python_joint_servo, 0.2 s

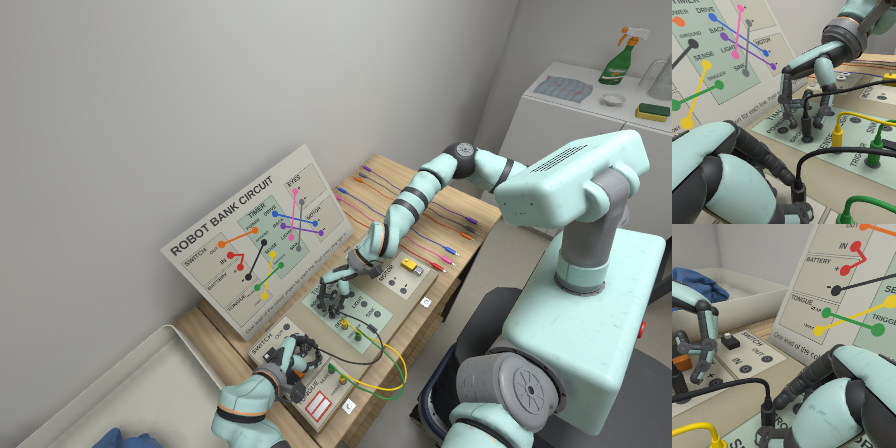R joints 121 20 -86 88 77 -35 109, 474 272 901, -32 60 -73, 88 48 0, 9, tips 12 24 104, 13 55 105, 5 36 61. L joints 136 120 -124 105 -53 78 131, 430 369 905, -35 -52 -78, -84 55 1, 9, tips 13 -24 104, 13 -55 105, 6 -36 60. Torso joints 104. Base. Camera 221 446 1568, 48 -43 -77, -74 -67 -9
right.servo_j([2.110, 0.352, -1.496, 1.528, 1.341, -0.618, 1.898])
right.gripper.move(0.009)
right.move_thumb(0.012, 0.024, 0.104)
right.move_index(0.013, 0.055, 0.105)
right.move_middle(0.005, 0.036, 0.061)
left.servo_j([2.367, 2.101, -2.159, 1.834, -0.928, 1.362, 2.289])
left.gripper.move(0.009)
left.move_thumb(0.013, -0.024, 0.104)
left.move_index(0.013, -0.055, 0.105)
left.move_middle(0.006, -0.036, 0.060)
torso.move(0.104)
base.move(0.000, 0.000, 0.000)

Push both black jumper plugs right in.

right.servo_j([2.111, 0.351, -1.496, 1.528, 1.342, -0.620, 1.899])
right.move_middle(0.005, 0.036, 0.063)
left.servo_j([2.365, 2.100, -2.164, 1.827, -0.916, 1.369, 2.280])
left.move_index(0.013, -0.054, 0.105)
left.move_middle(0.005, -0.036, 0.062)
